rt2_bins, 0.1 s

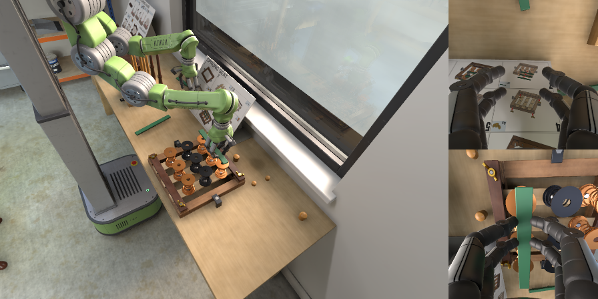R 388 -523 159, 0 0 -100, -100 -1 0, 15, tips 18 -14 146, 18 17 146, -18 17 145, -18 -15 146. L 480 -82 153, 0 0 -100, -1 100 0, 53, tips 19 34 147, 18 -34 147, -18 -34 147, -18 34 147. Base. Camera -2 -1045 911, 42 52 -75, 84 -54 9

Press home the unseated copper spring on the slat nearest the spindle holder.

0 128 128 128 128 128 128 254 128 128 128 128 128 128 128 128 128 128 128 128 128 128 128 128 128 128 148 128 128 128 128 128 128 128 128 128 128 128 128 128 128 128
